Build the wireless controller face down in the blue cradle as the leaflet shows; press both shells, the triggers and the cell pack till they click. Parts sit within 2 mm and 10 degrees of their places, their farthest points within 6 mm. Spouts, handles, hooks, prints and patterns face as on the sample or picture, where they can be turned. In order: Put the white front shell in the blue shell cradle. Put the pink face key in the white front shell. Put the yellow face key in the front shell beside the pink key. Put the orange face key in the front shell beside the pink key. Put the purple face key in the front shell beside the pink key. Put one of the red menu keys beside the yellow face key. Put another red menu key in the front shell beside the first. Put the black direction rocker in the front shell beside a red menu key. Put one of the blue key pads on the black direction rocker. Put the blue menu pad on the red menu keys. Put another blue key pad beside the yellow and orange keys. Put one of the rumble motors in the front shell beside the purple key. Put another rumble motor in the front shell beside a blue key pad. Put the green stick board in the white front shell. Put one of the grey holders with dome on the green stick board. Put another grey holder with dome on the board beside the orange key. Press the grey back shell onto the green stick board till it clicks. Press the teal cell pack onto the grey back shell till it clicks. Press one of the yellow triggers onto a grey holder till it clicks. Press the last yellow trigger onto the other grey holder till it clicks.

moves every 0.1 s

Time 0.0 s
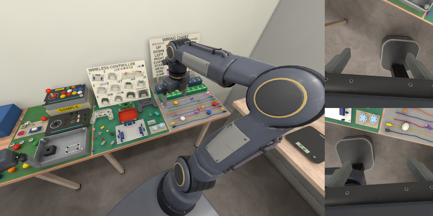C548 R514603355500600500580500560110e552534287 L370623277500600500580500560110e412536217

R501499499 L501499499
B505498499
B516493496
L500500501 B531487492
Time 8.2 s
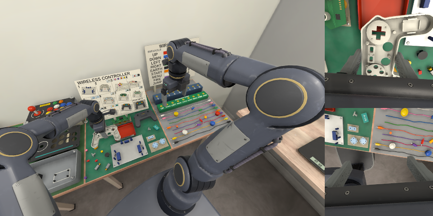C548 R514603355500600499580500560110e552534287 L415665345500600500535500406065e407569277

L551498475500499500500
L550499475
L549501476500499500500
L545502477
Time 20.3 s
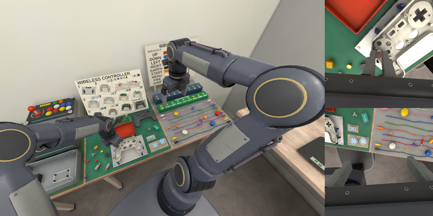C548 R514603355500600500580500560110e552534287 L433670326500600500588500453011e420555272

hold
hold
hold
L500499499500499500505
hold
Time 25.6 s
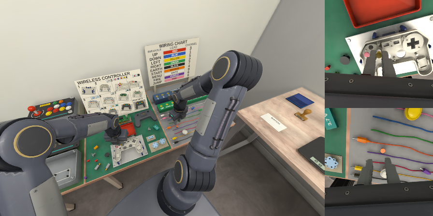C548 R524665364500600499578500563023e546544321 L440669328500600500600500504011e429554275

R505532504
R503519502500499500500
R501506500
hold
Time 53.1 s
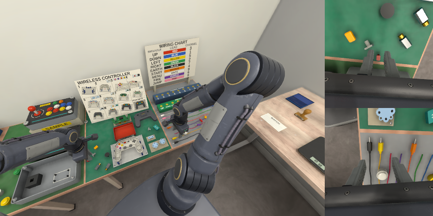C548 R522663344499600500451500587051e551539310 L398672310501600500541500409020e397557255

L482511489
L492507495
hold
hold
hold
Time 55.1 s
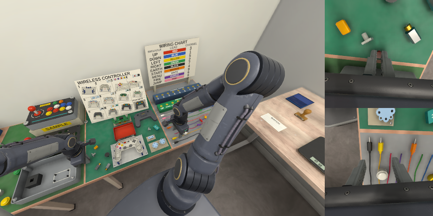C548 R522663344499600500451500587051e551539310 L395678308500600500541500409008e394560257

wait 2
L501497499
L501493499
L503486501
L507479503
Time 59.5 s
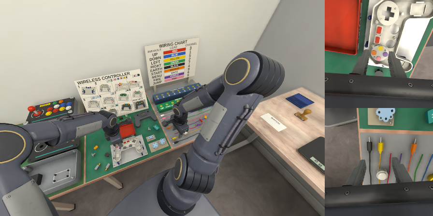C548 R522663344499600500451500587051e551539310 L436665328500600501549501413037e417556272

L455504470500487500500
L459510473499488500500
L468517478499490500500
L479519485500493500500
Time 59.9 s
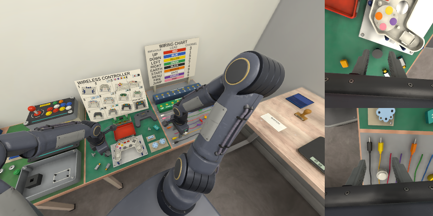C548 R522663344499600500451500587051e551540310 L421671318500600500562500422037e410554265

L489515491
L495509495500499501500
hold
L500500500
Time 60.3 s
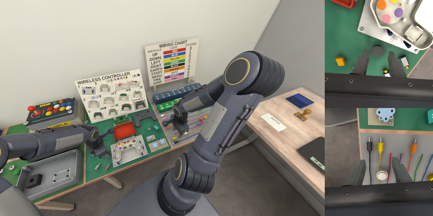C548 R522663344499600500451500587051e551539310 L419674316499600500563500423037e409556266

hold
hold
L500503499500500499500
L499507500500499499500
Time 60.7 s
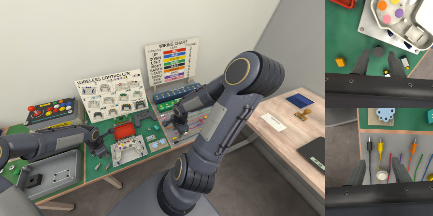C548 R522663344499600500451500587051e551539310 L419675317500600500563500423037e409556267

L499509500
L499508499
L500506498
L500503498
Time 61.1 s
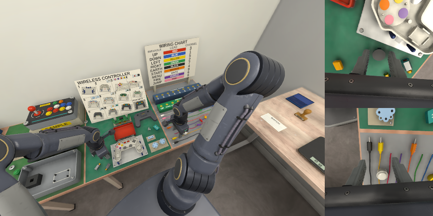C548 R522663344499600500451500587051e551539310 L419678317500600500564500423037e408558268

L500501499
hold
L500499499500500500484
L500499499
hold
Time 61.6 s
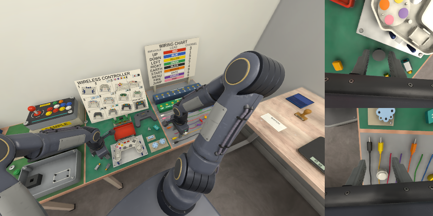C548 R522663344499600500451500587051e551539310 L419678317500600500564500423036e408558269

hold
hold
hold
L500497499
L500492499
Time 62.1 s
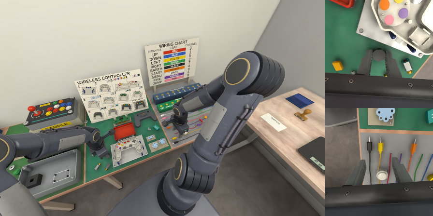C548 R522663344499600500451500587051e551539310 L419678317500600500564500423025e408558269

L502484500501501500500
L507474502500502500500
L516470507500504500500
L527472513500506500500
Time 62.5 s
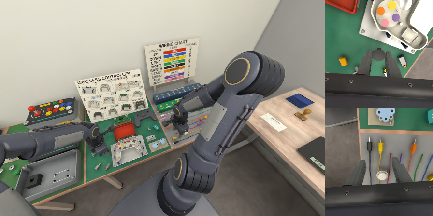C548 R522663344499600500451500587051e551540310 L422669318500600500562500421025e410554265

L539479518500509500500
L547487522500511500500
L551495524500512500500
L550500524500511500500
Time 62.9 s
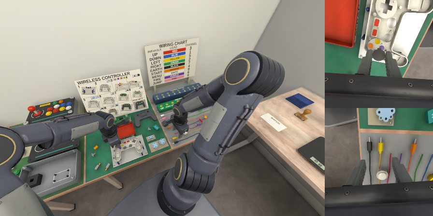C548 R522663344499600500451500587051e551539310 L440663327500600500550500413025e418554271

L545504521501510500500
L535508516501508500500
L524510511501506500500
L513511506
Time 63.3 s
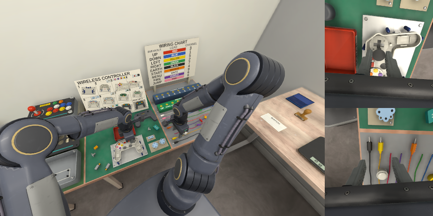C548 R522663344499600500451500587051e551539310 L455666335500600500539500408025e426560279

L505508502
hold
hold
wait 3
L500501498
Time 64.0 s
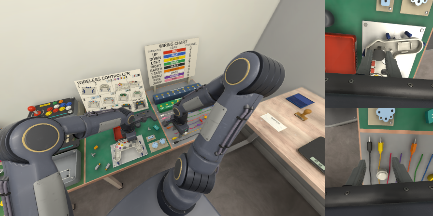C548 R522663344499600500451500587051e551539310 L456668335500600500539501408025e427561281

L500502498499500499500
L500502499
L500502499
L500502499
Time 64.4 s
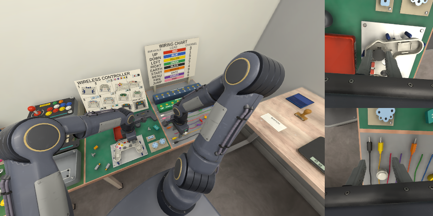C548 R522663344499600500451500587051e551539310 L456669335501600499539499408025e427562281

L500502499
L500501499
hold
hold
hold
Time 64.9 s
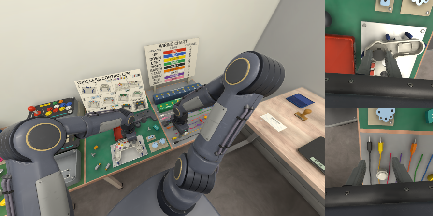C548 R522663344499600500451500587051e551539310 L456670335501600499539499408025e427562282

L500499499500500500510
L500499499500500500505
hold
hold
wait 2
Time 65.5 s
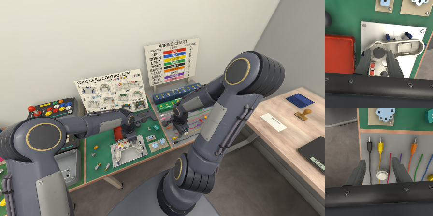C548 R522663344499600500451500587051e551539310 L456670335501600499539499408030e427562282

R497500498 L499497499
R492502496 L498493498
R481505493 L494488495501498500515
R469510490 L486485491500495500500
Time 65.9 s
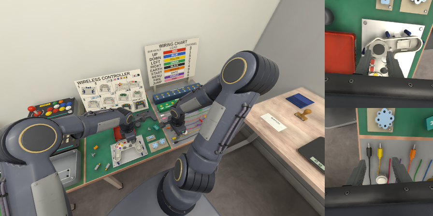C548 R517665342500600500451500587051e550540312 L455667334500600500540500408030e426561280

R461515488 L475486485500490500500
R459519487e480517538 L464488479500486500500
R464518488e478516534 L457490473500483500500
R475513491500500500500e481512523 L453491471500481500500
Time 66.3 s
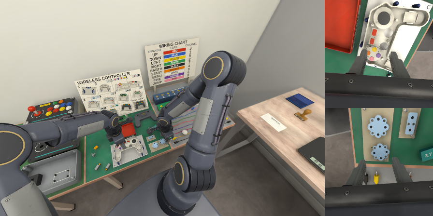C548 R502672338500600500451500587051e542546326 L440663326501600500558500419045e420554271

R487508495 L452492470500481500500
R495503497 L451493471500481500500
L450494470500480500500
L451495471500481500500
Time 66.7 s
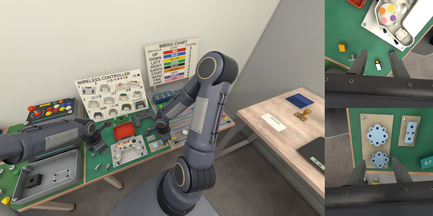C548 R500674337500600500451500587051e539548329 L419660314501600501579500438045e412548258

L450497470499480501500
L451499471499481501500
L450500470500480500500
L450501470500480500500
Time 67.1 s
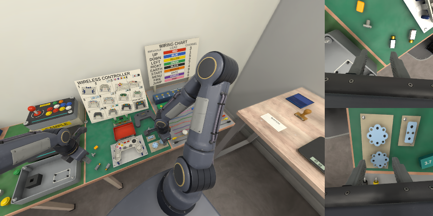C548 R500674337500600500451500587051e539548329 L399660302501600500593500463045e406546248

L453502472500482500500
L459503476500484500500
L467502480500487501500
L479502486500491501500
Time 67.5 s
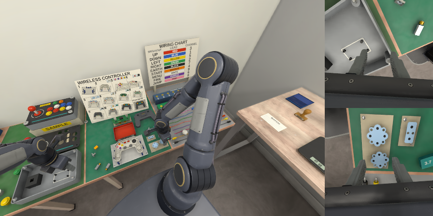C548 R500674337500600500451500587051e539548329 L384661293500600500599500483045e402546241

L490501493
L496500497500498500500
hold
hold
hold
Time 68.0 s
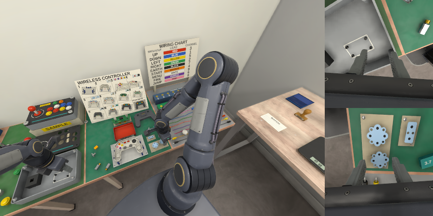C548 R500674337500600500451500587051e539548329 L382661292500600500599500486045e401546240

R501503501
R501506501
R501508501
R500507500
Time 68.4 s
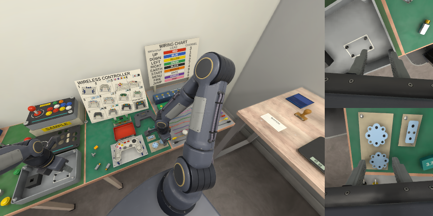C548 R500676338500600500451500587051e538549331 L382661292500600500599500486045e401546240

R500506500
R500503500
hold
R500500499
R501500499500499500484
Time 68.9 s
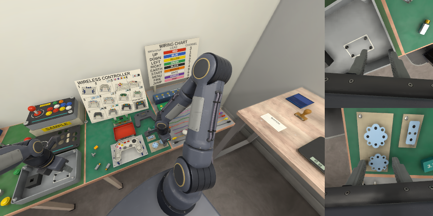C548 R500678338500600500451500587051e537550333 L382661292500600500599500486045e401546240

hold
hold
R500499499
hold
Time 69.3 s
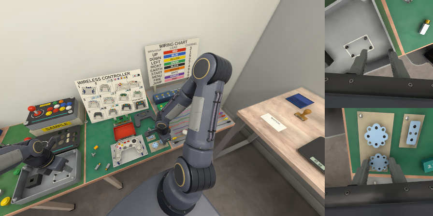C548 R500678338500600500450500587038e537550333 L382661292500600500599500486045e401546240

hold
R500499499
R500494499
R499489499
R493484499500501500500
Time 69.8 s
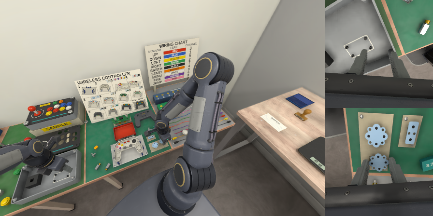C548 R500676338500600500450500587038e538549331 L382661292500600500599500486045e401546240

R484482498500502500500
R470483498500503500500
R458486497500504500500
R447489497500504500500
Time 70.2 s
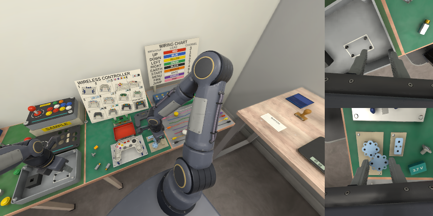C548 R488669337500600500454500589038e535548330 L382661292500600500599500486045e401546241

R443490496500505500500
R443493496500505501500
R447496496500504501500
R457500497500503501500
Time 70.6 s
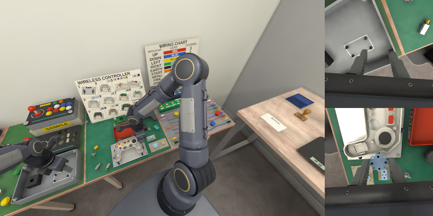C548 R465666336500600500459500591038e520551334 L382661292500600500599500486045e401546240

R469503498500503500500
R483505499
R492507499
hold
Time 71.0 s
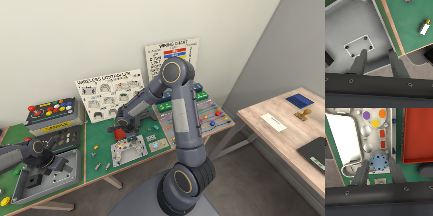C548 R456668335501600500462500592038e512555336 L382661292500600500599500486045e401546240

hold
hold
hold
R502501500500500501500
R503502500
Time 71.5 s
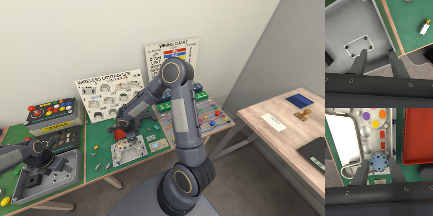C548 R456669335500600500462500592038e512555336 L382661292500600500599500486045e401546240

R503503500
R502503500
hold
hold
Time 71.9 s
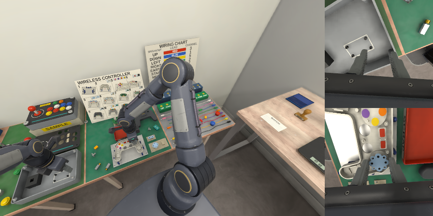C548 R457670336499600500462500592038e512555337 L382661292500600500599500486045e401546240

hold
R500499499501500500505
hold
hold
